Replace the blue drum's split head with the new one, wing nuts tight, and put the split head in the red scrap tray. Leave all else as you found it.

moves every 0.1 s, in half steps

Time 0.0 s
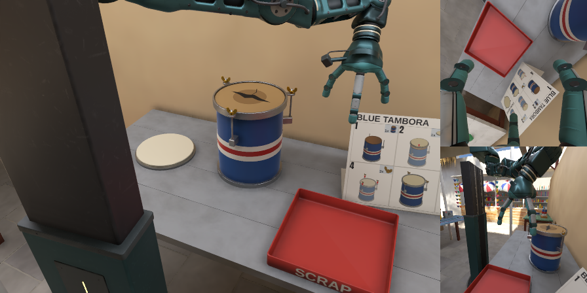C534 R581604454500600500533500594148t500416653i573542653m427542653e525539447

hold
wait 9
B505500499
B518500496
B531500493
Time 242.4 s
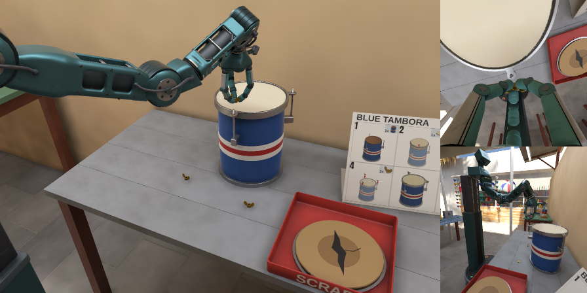C534 R506616492500600500529500404008t500490652i511507652m487507652e461581440

Rm515496493
Rt501507496m515496492
R498512504t501507496i489494494m515496492
R495532514502498499500t501507496i489494494m515496492
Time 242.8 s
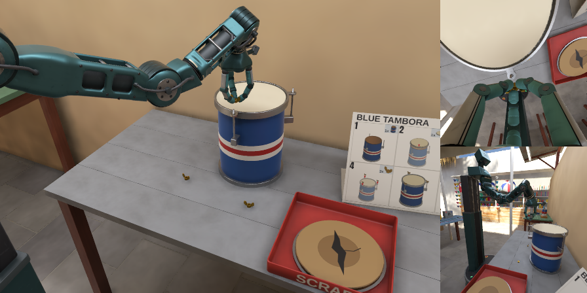C534 R506616492500600500529500404008t500491652i512507652m488507652e461581440

R492536516t501507497i490495495m514496493
R495520511t501506497m514496493
R500504503t501506497m514496493
Rt501507496i489494494m514496493
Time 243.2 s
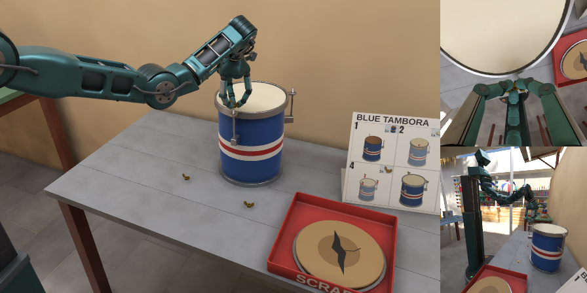C534 R505622495500600500530500405008t500490652i512507652m488507652e459583440

Rt501507496m514496493
Rt501506497m514496493
Rt501506497i490495495m515496493
R500502500t501506497m514496493
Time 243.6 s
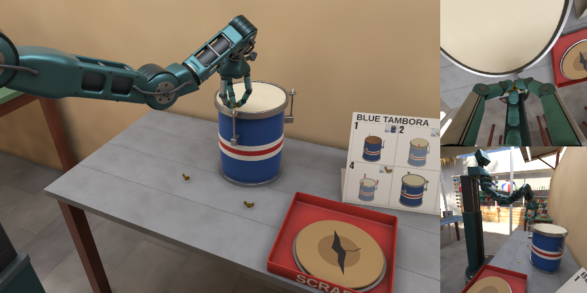C534 R505622494500600500530500405008t500490652i512507652m488507652e459583440

R500504500t501506497m514496493
R500504500t501506497i490494494m514496493
R500504500t501506497m514496493
Rt501506497m514496493
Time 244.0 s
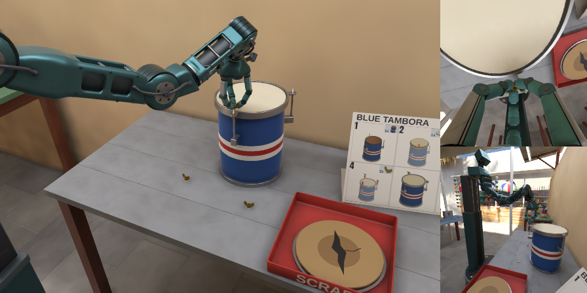C534 R505622494500600500530500405008t500490652i511507652m488507652e459583440

R500502500t501506497i490495495m514496493
R500502500t501506497m514496493
R500504500t501506497m514496493
Rt501506497m514496493
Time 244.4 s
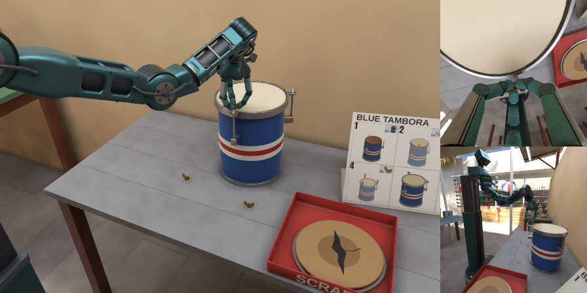C534 R506623494500600500530500405008t500490652i512507652m488507652e459583440

R500504500t501506497m514496493
R500506500t501506497m514496493
R500506500t501506497m514497494
R500510500t501506497m514497494
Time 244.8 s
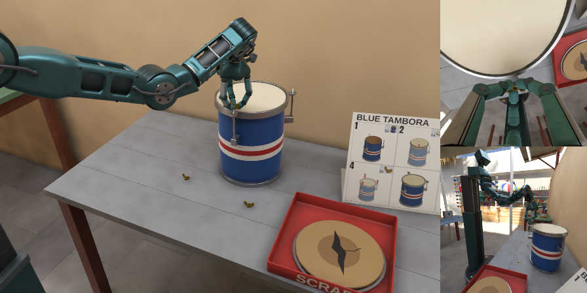C534 R506623495500600500530500405008t500490652i512507652m488507652e459583440

R500512500t501506497m514497494
R500500500t501506497m514497494
Rt501506497m514497494
Rt501506497m514497493
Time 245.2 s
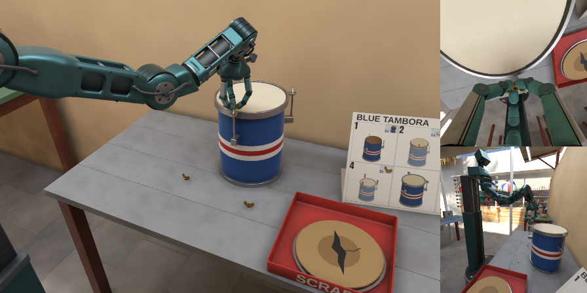C534 R506623495500600500530500405009t500490652i512507652m487507652e459583440

Rt501506497m514496493
Rt501506497i490494494m514496493
Rt501506497i490495495m514497494
Rt501506497m514497494
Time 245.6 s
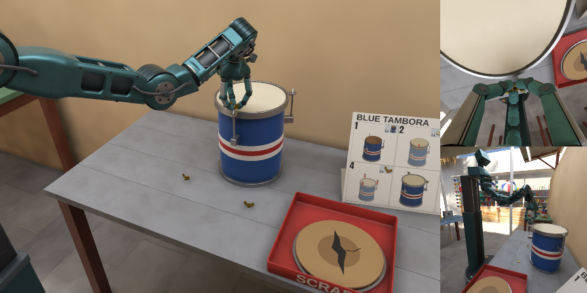C534 R505623495500600500530500405008t500490652i512507652m488507652e459583440

R500502500t501506497m514497493
Rt501506497m514497493
Rt501506497m514497493
Rt501506497m514497494
R500500500t501506497m514497494
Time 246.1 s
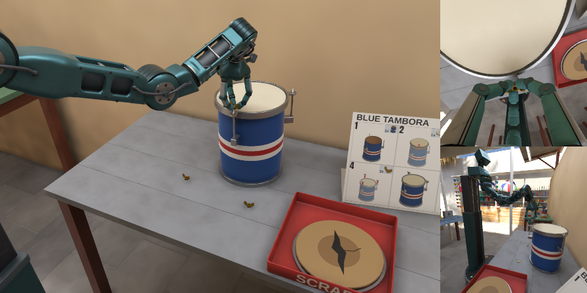C534 R505623495500600500530500405008t500490652i512507652m488507652e459583440

R502498499t501506497m514497494
R499498498t501506497m514497494
R498496501t501506497i490494494m514497493
R498498504t501506497m514497493
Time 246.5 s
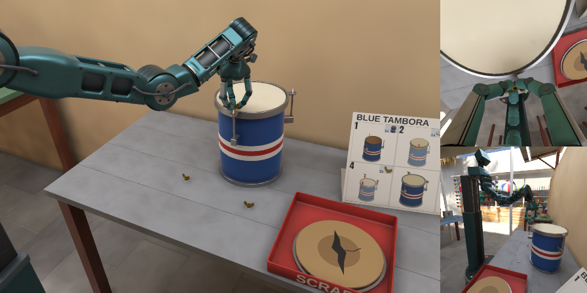C534 R505623494500600500530500405009t500490652i512507652m487507652e459583440

R500500503t501506497m514496493
R500504500t501506497i491495495m514497493
Rt501506497m514497493
R500504500t501506497i490495495m514497493
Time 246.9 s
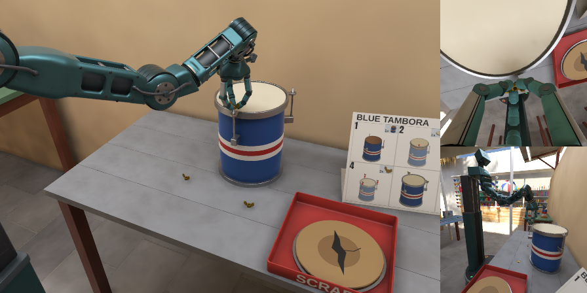C534 R505623495500600500530500405008t500490652i512507652m488507652e459583440

Rt501506497m514497494
R499504498t501506497m514497494
Rt501506497m514497494
R500506500t501506497m514497494
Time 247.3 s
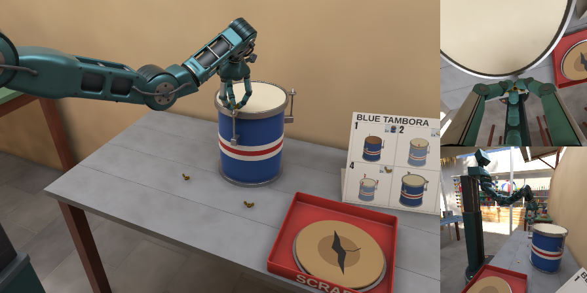C534 R505623495501600500530500405008t500490652i512507652m488507652e459583440

Rt501506497m514497494
R500504500t501506497m514497494
Rt501506497m514497494
R500504500t501506497m514497494
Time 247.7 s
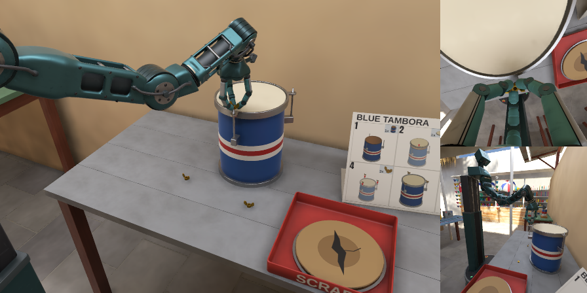C534 R505623495500600500530500405008t500490652i512507652m488507652e459583440

Rt501506497m514497494
Rt501506497m514497494
Rt501506497m514497494
R499502498t501506497m514497494
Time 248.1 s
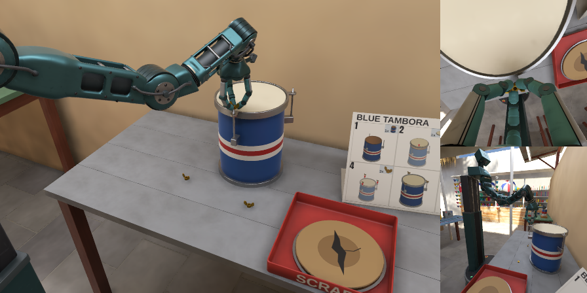C534 R505623495500600500530500405008t500490652i512507652m488507652e459583440

R500500500t501506497m514497494
R501500502t501506497m514497493
R503500500t501506497m514497493
R503498500t501506497m514497494
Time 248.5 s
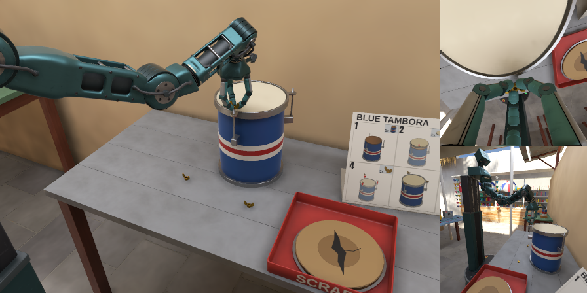C534 R505623495500600500530500405008t500490652i512507652m488507652e459583440

R504498499t501506497m514497494
Rt501506497m514497494
R500500500t501506497m514497493
R500502500t501506497m514497493
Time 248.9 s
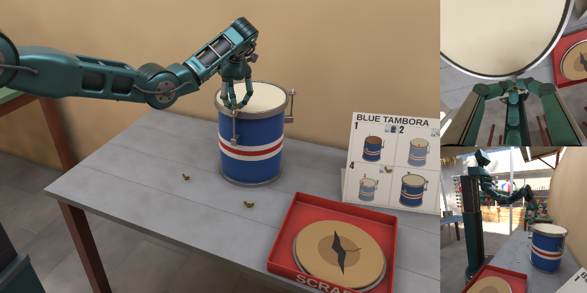C534 R506623495500600500530500405009t500490652i512507652m487507652e460582440

R500504500t501506497i490494495m514497493
Rt501506497i491495495m514497494
R498504501t501506497m514497494
R497502500t501506497m514497494
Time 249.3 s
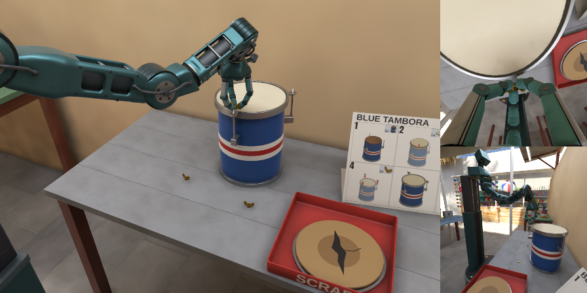C534 R506623495500600500530500405008t500491652i512507652m488507652e460582440

R498500497t501506497m514497494
Rt501506497m514497494
R499500498t501506497i490494495m514497494
R498498497t501506497m514497494
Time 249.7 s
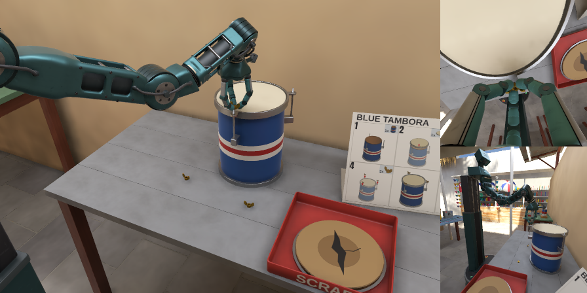C534 R506623494500600500530500405009t500491652i512507652m488507652e459583440

Rt501506497m514497493
R497500500t501506497m514497493
R498502501t501506497m514497493
R500504500t501506497m514497494
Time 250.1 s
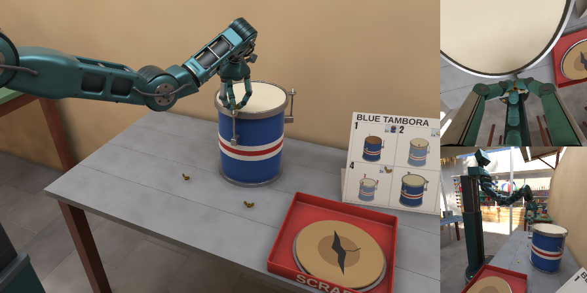C534 R505623494500600500530500404008t500491652i512507652m488507652e459583440

R500504500t501506497m514497494
Rt501506497m514497494
R501504502t501506497m514497493
R500500503t501506497m514497493
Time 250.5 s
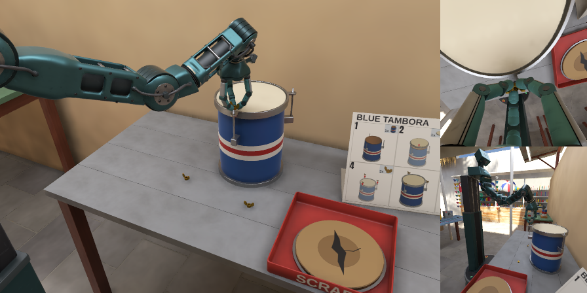C534 R505623494500600500530500405008t500491652i512507652m488507652e459583440

R498500501t501506497m514497494
R498500501t501506497m514497494
R497498502t501506497m514497494
Rt501506497m514497493
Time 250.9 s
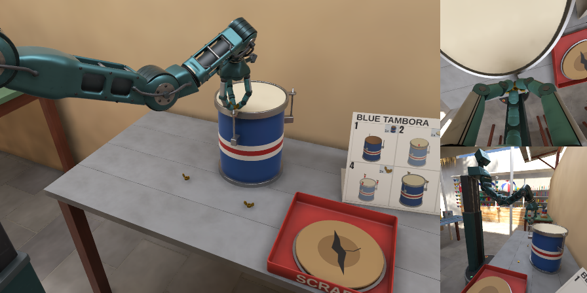C534 R505623494500600500530500405009t500491652i512507652m487507652e459583440

R498500501t501506497m514497493
R500502500t501506497m514497493
R500504500t501506497m514497494
Rt501506497m514497494
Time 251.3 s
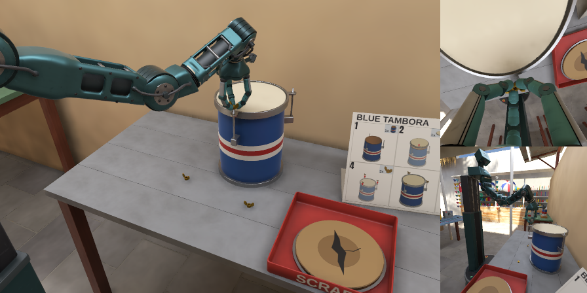C534 R505623495500600500530500405008t500491652i512507652m488507652e459584440

R500504500t501506497m514497494
R502504499t501506497m514497493
R500502500t501506497m514497493
R501500502t501506497m514497493
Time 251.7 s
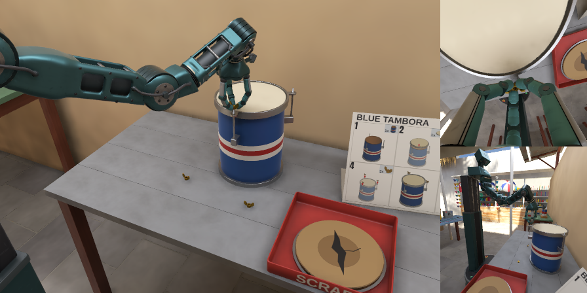C534 R505623495500600500530500405008t500491652i512507652m488507652e459583440

Rt501506497i491495495m514497494
R502498503t501506497i490494495m514497494
R504498505t501506497m514497494
R502500503t501506497m514497493
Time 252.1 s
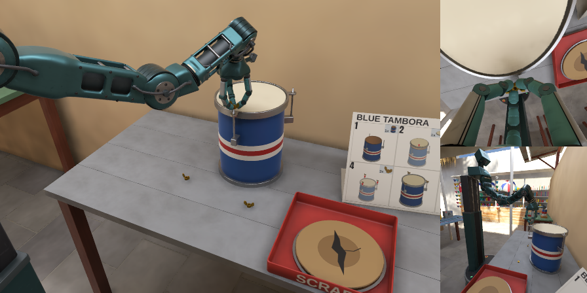C534 R505623495500600500530500405009t500491652i512507652m487507652e459582440

R500502500t501506497m514497493
Rt501506497m514497493
R499502498t501506497m514497494
Rt501506497i491495495m514497494
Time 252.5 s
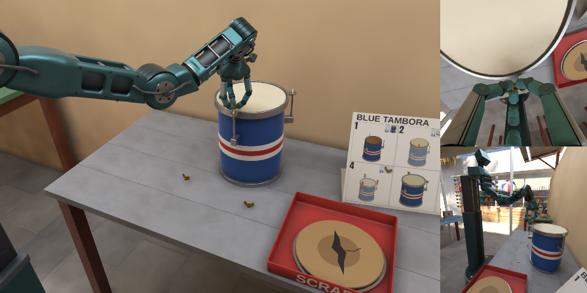C534 R505623495500600500530500405008t500491652i512507652m488507652e459583440

R498504501t501506497m514497494
R497504500t501506497i490494495m514497494
R499502498t501506497i491495495m514497493
R502500499t501506497m514497493
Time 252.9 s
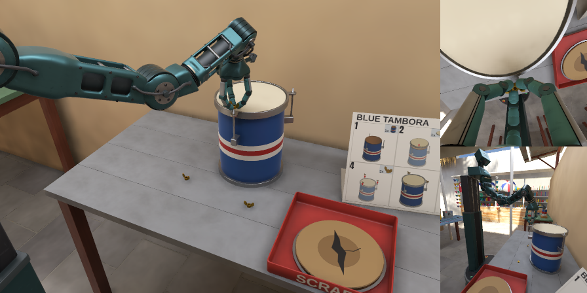C534 R505623495500600500530500405008t500491652i512507652m488507652e459583440

R503500500t501506497m514497493
R503498500t501506497i490494495m514497494
R504496499t501506497m514497494
R504498499t501506497m514497494
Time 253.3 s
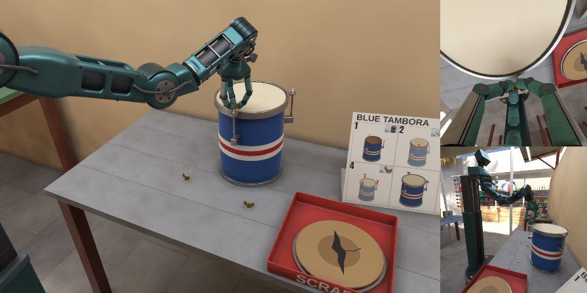C534 R506623495500600500530500405008t500491652i512507652m488507652e460582440

R503500500t501506497m514497493
R500502500t501506497m514497493
R500504500t501506497m514497493
Rt501506497m514497493
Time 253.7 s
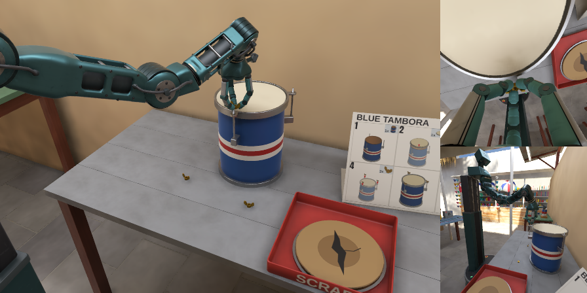C534 R506623495500600500530500405008t500491652i512507652m488507652e460582440

R500504500t501506497m514497494
R498504501t501506497m514497494
R500502500t501506497m514497494
R502500499t501506497m514497494
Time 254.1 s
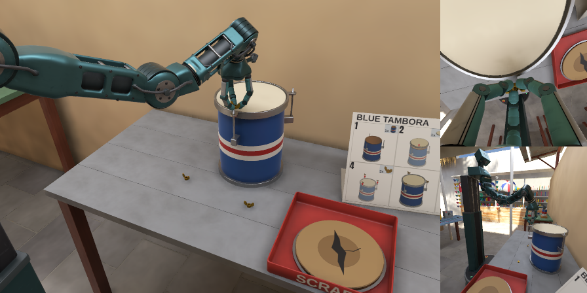C534 R506623495500600500530500405009t500491652i512507652m487507652e460582440

R500500497t501506498m514497494
R498498497t501506497m514497493
R499498496t501506497m514497494
R502500499t501506497m514497494
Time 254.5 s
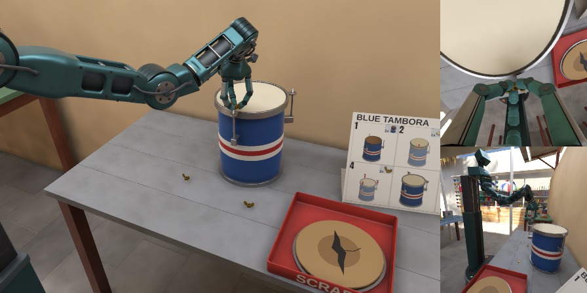C534 R506623494500600500530500405008t500491652i512507652m487507652e460583440

R502502499t501506497m514497494
R500502500t501506497i489494494m514497493
R500504500t501506497m514497493
R500504503t501506497m514497493
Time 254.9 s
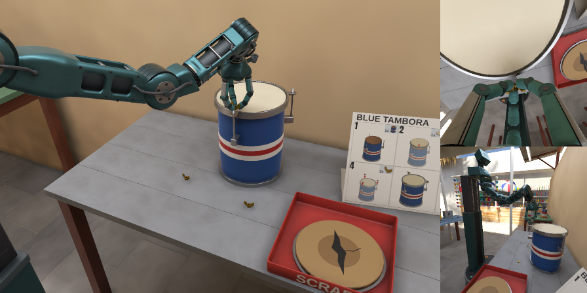C534 R506623494500600500530500405008t500491652i512507652m488507652e460582440

Rt501506497i491495495m514497494
R500502500t501506497m514497494
R499500498t501506497m514497494
R496500498t501506497i490494495m514497494
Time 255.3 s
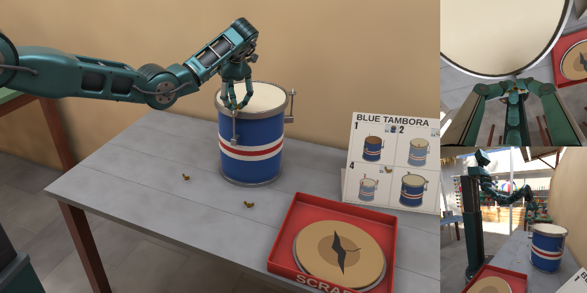C534 R506623494500600500530500405008t500491652i512507652m488507652e460582440

R497500500t501506497m514497494
R499498498t501506497m514497494
R498498497t501506497m514497494
R497500500t501506497i489494494m514497493
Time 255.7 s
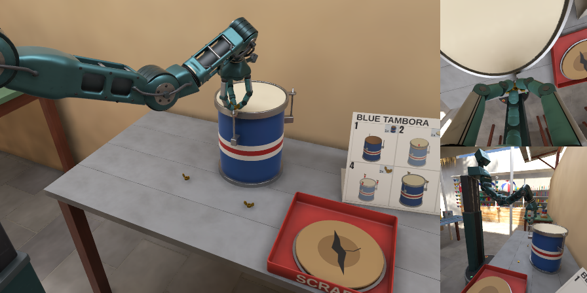C534 R506623494500600500530500405008t500491652i512507653m487507652e459583440

R498502501t501506497m514497493
R498504501t501506497m514497493
R500504500t501506497i490495495m514497494
R500504500t501506497m514497494
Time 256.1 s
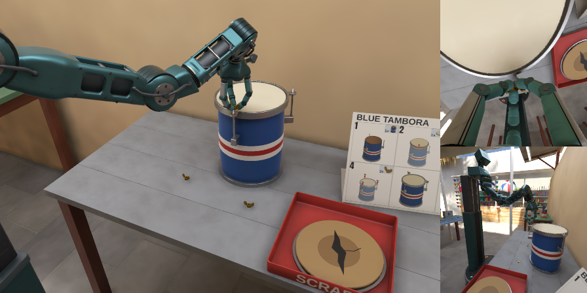C534 R506623494500600500530500405008t500491652i512507652m488507652e459583440

Rt501506497m514497494
R500502500t501506497m514497494
R498500501t501506497m514497494
R497500500t501506497m514497494
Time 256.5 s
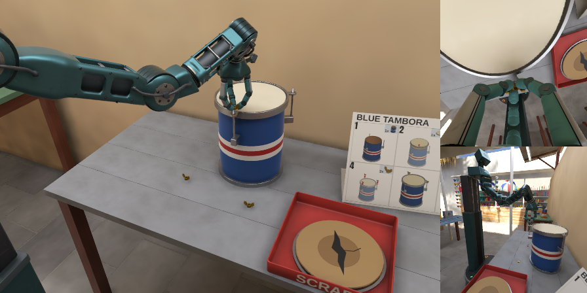C534 R505623494500600500530500405008t500491652i512507652m488507652e459583440

R497498500t501506497m514497493
R496498501t501506497m514497493
R498500501t501506497i490494494m514497493
Rt501506497m514497493
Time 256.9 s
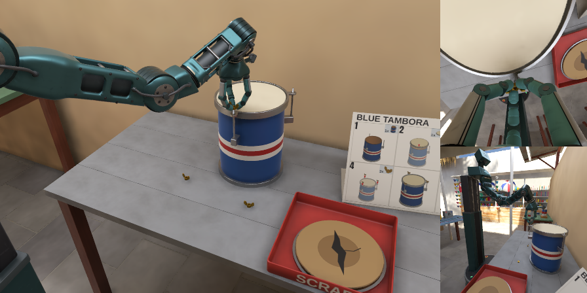C534 R505623494500600500530500405008t500491652i512507652m488507652e459584440

R501502502t501506497i490494495m514497494
R500504500t501506497m514497493
R500504500t501506497m514497493
R500504500t501506497m514497493
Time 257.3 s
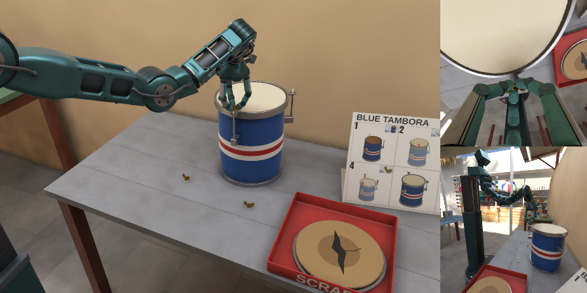C534 R505624494500600500530500405008t500491652i512507653m488507652e459584440

R501504502t501506497i489494494m514497493
Rt501506497m514497494
R500502500t501506497m514497494
R500502500t501504498i493496496m510498496
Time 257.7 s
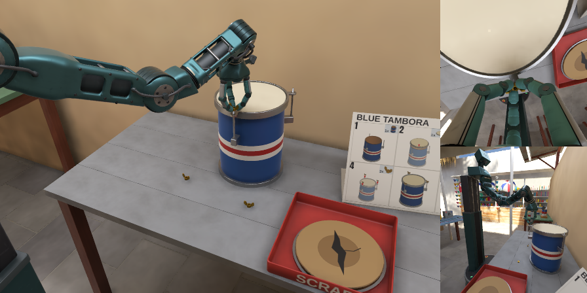C534 R505624494500600500530500405008t500491652i512507652m487507652e459584440

R500504500t501504498m510498495
R500504500t501504498i491495495m511498495
R500504500t501504498m511497495
Rt501504498m511497495
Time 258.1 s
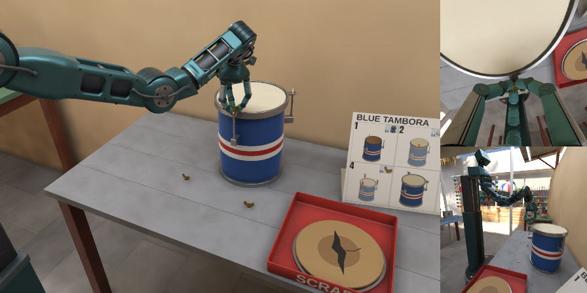C534 R505625494500600500530500405009t500490652i512507652m487507652e459585439

R500502500t501504498m511497495
R501504502t501504498m511497495
Rt501505498m512497495
R500502500t501505498i490495495m512497495
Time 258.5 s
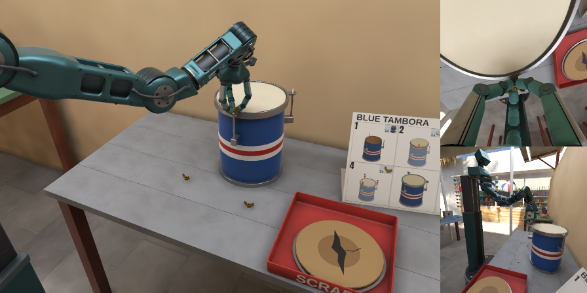C534 R505625494500600500530500405009t500490652i511507652m487507652e459585439

R500504500t501505498i490495495m513497495
Rt501505497i490495495m513497494
R501502502t501505497i490495494m514496493
R501504502t501506497i489494494m515496493
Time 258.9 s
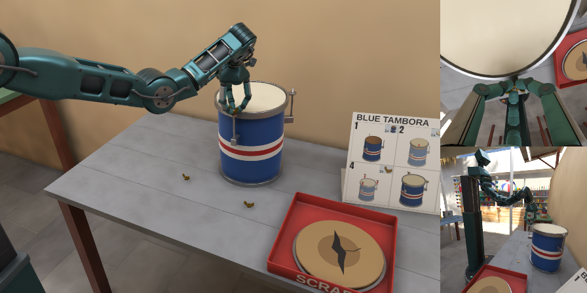C534 R505626494500600500530500405008t500491652i511506652m487508652e458585439

R500504500t501506497i490495495m515496493
Rt501506497i491495495m515496492
R500506500498500501500t501506497i491496496m515496492
Rt501506497i491496496m515496493
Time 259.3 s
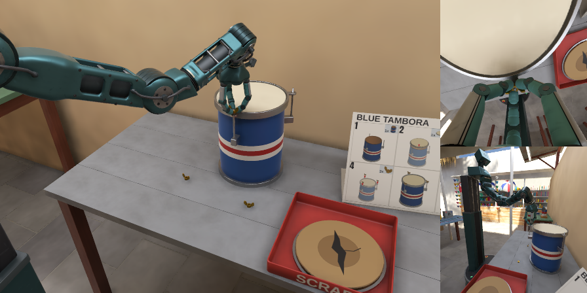C534 R505626494500600500530500405008t500491652i511507652m487507652e458585439

R500506500t501506497i491496496m515496493
Rt501506497m515496493
Rt501506497m515496493
R500504500t501505497i491496495m515496493
R501500502t501505497i491496495m515496493
Rt501505497i491496495m514496493
Rt501505498i490495495m515496493
Rt501505498i490495495m515496493
Rt501505498i490495496m515496493
R501502502t501503499i495498498m508498497
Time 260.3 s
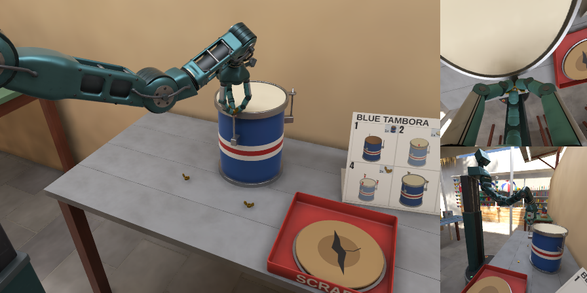C534 R505626494500600500530500405009t500490652i512507652m487508653e459585439

Rt500500499i500500499m501500500
Rt500499500i501500500m499500500
Rt500498500i501501500m499501500
Rt500498500i502501500m499501499
Rt500497500i503502500m498501499
Rt500490500i508504500m493504499
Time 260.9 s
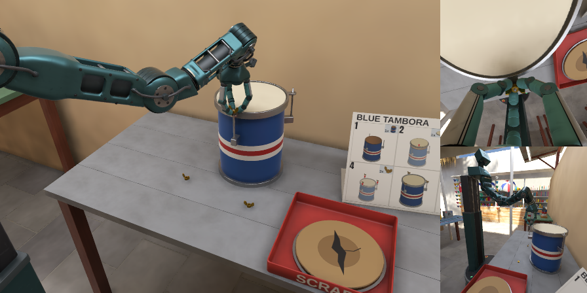C534 R505626494500600500530500405014t500488652i514508652m484509652e459585439

Rt500485501i510506501m488507500
Ri508505500m492505500
Rm497502500
Ri502501500
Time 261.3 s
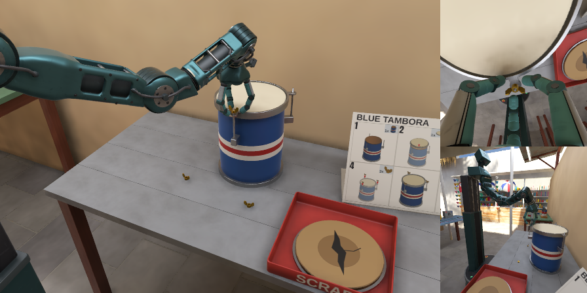C534 R505626494500600500530500405037t500474653i523513652m475514652e459585439

Rt500499500
R499496498502492499500
R500490493502480499500
R495490506500478500500
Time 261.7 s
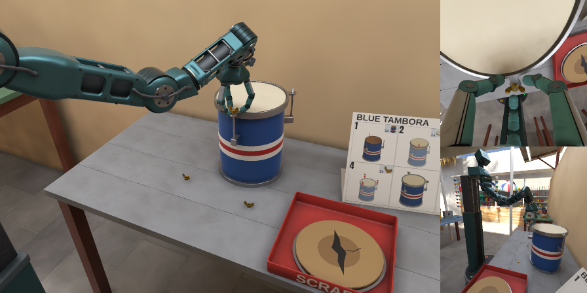C534 R505625493500600500536500407039t500473653i524514652m476514652e459584439

R484496532500488500500
R479500515
R482500456
R503500436
